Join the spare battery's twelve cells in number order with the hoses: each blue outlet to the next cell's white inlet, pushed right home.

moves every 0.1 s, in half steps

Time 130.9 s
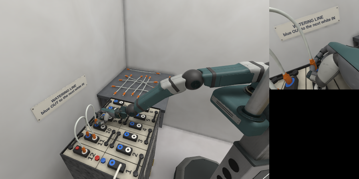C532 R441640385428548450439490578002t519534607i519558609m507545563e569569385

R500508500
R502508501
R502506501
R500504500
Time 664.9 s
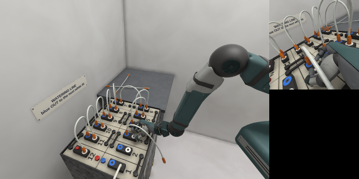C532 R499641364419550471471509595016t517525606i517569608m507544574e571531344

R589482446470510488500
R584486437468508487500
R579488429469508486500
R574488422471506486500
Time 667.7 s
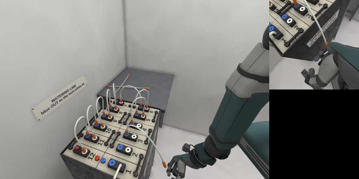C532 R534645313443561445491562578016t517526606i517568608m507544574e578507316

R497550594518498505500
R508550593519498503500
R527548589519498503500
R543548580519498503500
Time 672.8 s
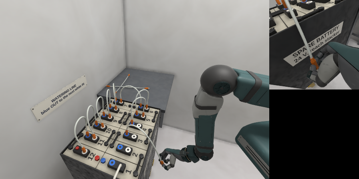C532 R534674339438566458472531591000t518535604i519557607m507544570e565545339

R500490500i506476482m500500497
R500486500m500500497
R503484499
Ri506475480m500500497
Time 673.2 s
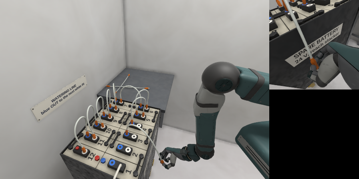C532 R535671339438566458472531591000t518536605i518557608m507544567e565542338

R500496500
hold
Rm500501498
R500496500
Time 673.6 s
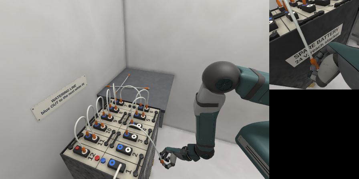C532 R535671339438566458472531591000t518536605i519557608m507544564e566542338

R500476500501500503500
R499450502502500505500
R496422507503500511500
R493402512506502515500
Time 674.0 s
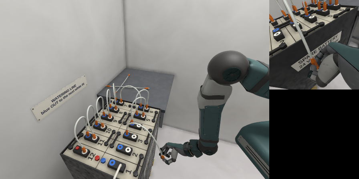C532 R534659340434564460471528591000t518536605i519557608m507545564e568534338

R489394521507502517500
R482396529507504517500
R475402541507506517500
R470410552507508517500
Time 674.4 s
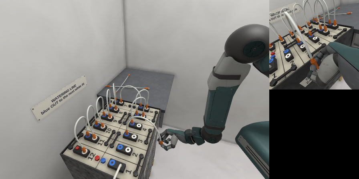C532 R530638347426558465471520594000t518536605i519557608m507545564e575518339

R462424566507510517500
R456438576509512516500t503522486m500500499
R451456585509512516500
R448474592509512516500
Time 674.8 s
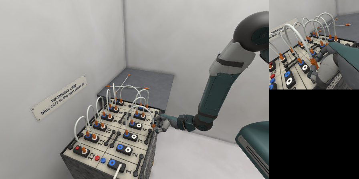C532 R520626363417550475477511597000t518536605i519557608m507545563e581511343

R446500596509512516500
R450522591510512515500
R463540573508508514500
R476550553508506511500
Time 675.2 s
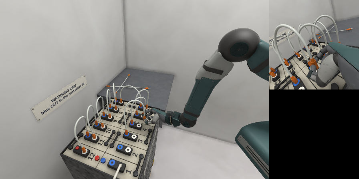C532 R510631379411543483483503599000t518536605i519557608m507545563e579522351

R488546530505504507500
R497534514504502505500
R502518505
hold
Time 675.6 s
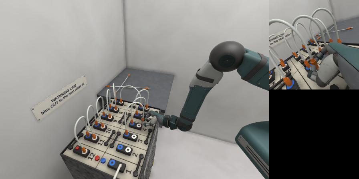C532 R509636382410541485484500599000t518536605i519557608m507545563e576531354

hold
hold
R492504502503498499500t503522487i506475479
R483508502505498498500
R478512502506496497500
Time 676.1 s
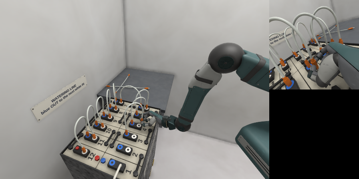C532 R507638383410542485483497598000t517536605i519557608m507545563e575533354

R478512502506496497500
R483510502505496498500
R487508502505498498500
R494508503
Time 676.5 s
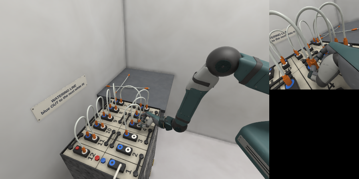C532 R503640383411544485480494598000t517536605i519557608m507545563e574535354

R497508501
R500508500
R502508501
R502508501
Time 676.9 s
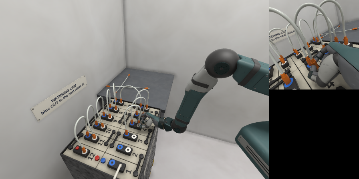C532 R503642383411544485480494598000t517536605i519557608m507545563e574537354

R502508501
hold
hold
hold
R500508500
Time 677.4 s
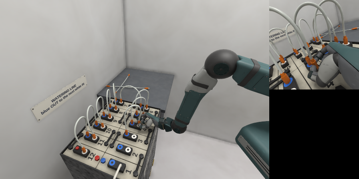C532 R503642383411543485480494598000t517536605i519557608m507545563e573538354

R502512501
R503516499
R501518498
R502520496
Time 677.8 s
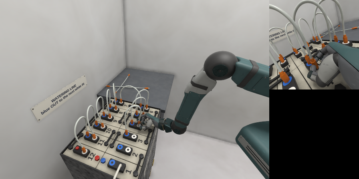C532 R503643383411543485480493598000t518536605i519557608m507545563e573539354

hold
R503510499
R502506501
R502504501
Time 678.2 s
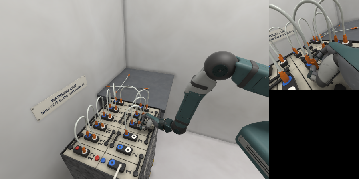C532 R504643383411544485480493598000t518536605i519557608m507545563e573539354

hold
hold
R500500500
hold
hold
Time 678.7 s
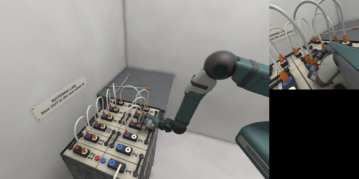C532 R504643383411544485480494598000t517536605i519557608m507545563e573539354

hold
R500500500t504522488i506475478
hold
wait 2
Rt502516492i504481485
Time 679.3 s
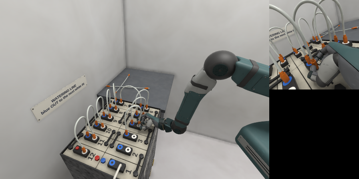C532 R504643383411544485480494598000t517535605i519557608m507545563e573539354

R500504500t501505498i501493497
R502506501t500499500i500501500
Rt500497500i499503500
R500506500t499495500i499506499m500500501
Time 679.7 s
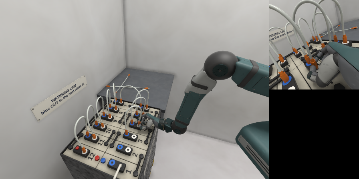C532 R504644383411544485480494598003t518534605i518559608m507545563e573539354

Rt499489502i499511499m500499505
Rt499488502m500499506
Rt500496500i499505500m500500506
R500498500m499500506
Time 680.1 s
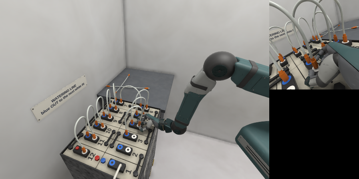C532 R504644383411544485480494598019t516522607i517569607m507544568e573539354

R502492501498500499500t501504499m499500505
R502484501496502500500i500499500
R504478502494502499500m500500502
R504478502494502499500
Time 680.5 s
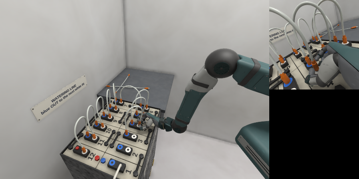C532 R504641383411544485481496598015t517526606i517568607m506544573e574536354

R503480504494502499500
R501486503494502499500
hold
R500496500
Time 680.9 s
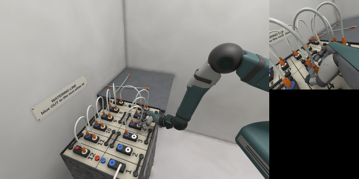C532 R504638384411544484483500598015t517526606i517568607m506544574e575533353

hold
hold
R504498497t500504500i500495500
R506496497
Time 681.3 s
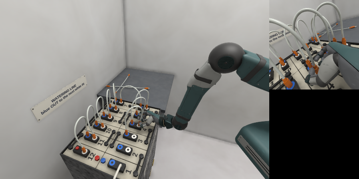C532 R504638383411544484483500598014t517527606i517567607m506544574e575532353

hold
Rt500502500i500495500
hold
Rt500502500i500495500
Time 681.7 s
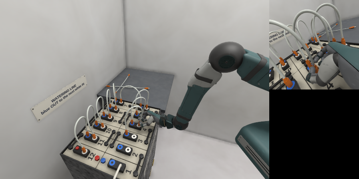C532 R505638383411544484483500598007t517531606i518562608m506544574e575532353

R501500498t500502500i500495500
Rt500503500i500495500
Rt500503500i500495500
Rt500503500i500495500
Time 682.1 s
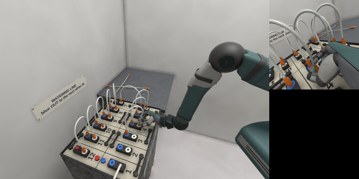C532 R505638383411544484482500598002t517533606i518556608m506544574e575532353

Rt500499500i500499499
Rt501509495i502490494m500500499
Rt503520488i504481486m500500497
Rt504527482i506476480
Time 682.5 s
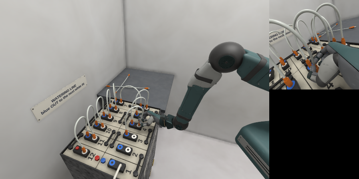C532 R505638383411544484482500598000t517535605i519554607m506543573e575532353

Rt504525483i506477481m500500497
Ri505477482m500500497
Rt503523485i505478483m500500497
Rt503520488i504481487m500500497
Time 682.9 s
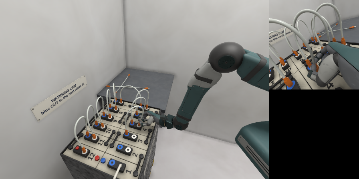C532 R505638383411544484482500598000t518537605i519554607m506544569e575532353

Rt502516491i503483490m500500497
R502498501t502513493i503486492m500500497
Rt501512494i502487493m500500497
Rm500500497
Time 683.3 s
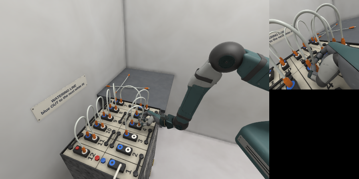C532 R505638383411544484483500598000t517536606i519554608m506544565e575532353

hold
hold
R491500500t502513493i502486491m500501499
R484500500500498500500
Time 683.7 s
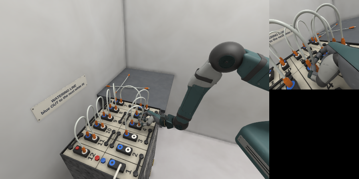C532 R505638383411544484482500598000t517536606i520554608m506544563e575532353

R487500500
hold
R498504499
R498510499t502517491i503484489
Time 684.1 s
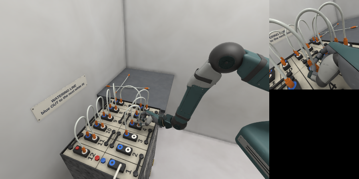C532 R503638383412544484482500598000t517536606i519554608m506545563e575532353

R499516497t503518490i504483488
R502522496t503520488i504481486
R502526496t503522486i504479484
R502530496t503524485i505477483
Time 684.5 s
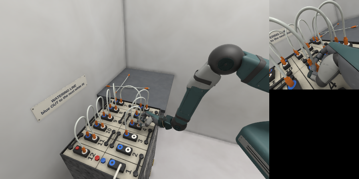C532 R503639383411543484482499598000t518536604i519553606m506545563e574534353

R500534496t503525485i505477483
R500534496
R500534496
hold
hold
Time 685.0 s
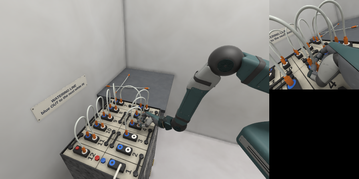C532 R503639382411543484481499598000t518537603i520553605m506545563e574535353

R497522501
R493510505
R493508505
hold
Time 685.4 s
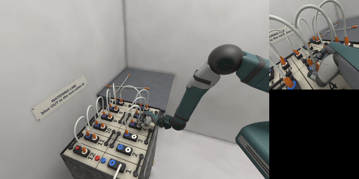C532 R502639383412544484482500598000t518537604i519553606m506545563e575533353

R499518497
R500526496t503525485
R500534496
R500538496
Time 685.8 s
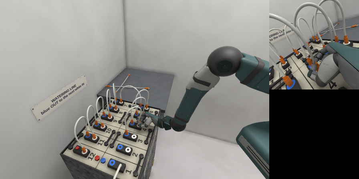C532 R502640383411543484482499598000t518537603i520553605m506545563e574535353

R500532496
Rt503524486i505477485
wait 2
R502516496
R501502498
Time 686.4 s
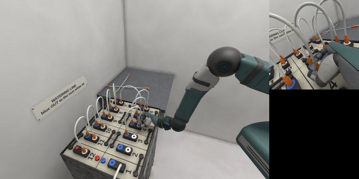C532 R502640383412544484481499598000t518537603i520553605m506545563e574535353

R500500500
hold
Ri505477483
hold
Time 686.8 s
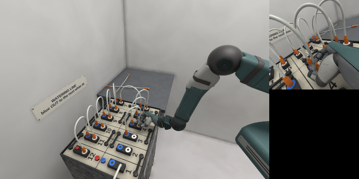C532 R502640383412544483482500598000t518537604i519553606m506545563e574534353

R500500500500500500500
hold
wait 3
R500502500t503519489i504482488m500500502
R498504499t500505499i500498497m500499506
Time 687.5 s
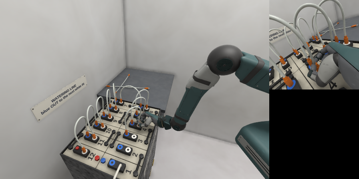C532 R502640383412544483482500598000t518537604i519553606m506545563e574534353

Rt499490502i498513501m500501508
Rt499487502i498517501m500499509
Rt499486502i498517501
Rt500492501i499508501m500499504
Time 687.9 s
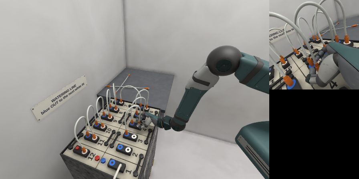C532 R502640383412544483481500598015t517526606i517569607m506543572e574534353

Rt500498500i500501500
R500500500m500501502
R516492500501500494500m500501502
R538482500500500487500
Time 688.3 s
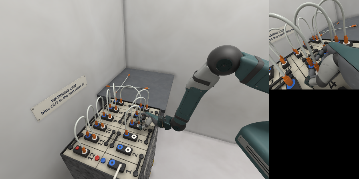C532 R503640383412545483481500598018t517524606i517570607m506544574e575533353

R568468496501502478500
R590460490498500470500
R601456482498498465500m500499499
R604452481498498462500
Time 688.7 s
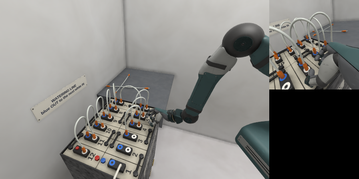C532 R517634382421559484482504598018t517524606i517570607m506544575e583516352

R589442496495498463500
R569428515495498463500
R544430528494498469500
R527440535494500474500
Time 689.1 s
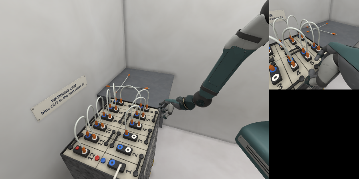C532 R536620383439577481483512598018t517524606i517570607m506543574e599496347

R511464526
R505484512
R501498503
hold
